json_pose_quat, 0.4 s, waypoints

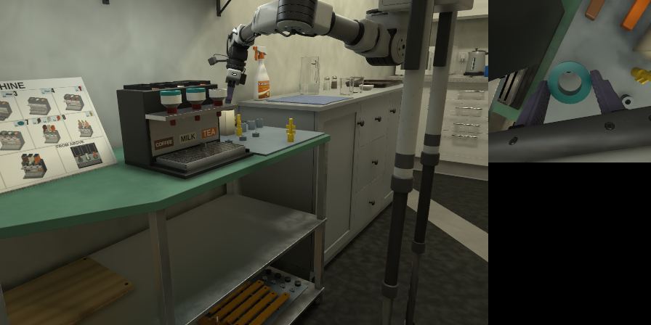R 721 196 956, 18 16 -97, 66 -75 0, 55. Base. Camera -147 1172 1103, 61 -74 -27, -78 -63 -3
{"arm": {"position": [0.721, 0.196, 0.956], "rotation": [0.041, -0.929, -0.349, -0.115], "gripper": 0.055}, "base": [0.000, 0.000, 0.000]}

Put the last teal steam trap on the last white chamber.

{"arm": {"position": [0.663, 0.226, 1.034], "rotation": [0.033, -0.950, -0.288, -0.115], "gripper": 0.045}}
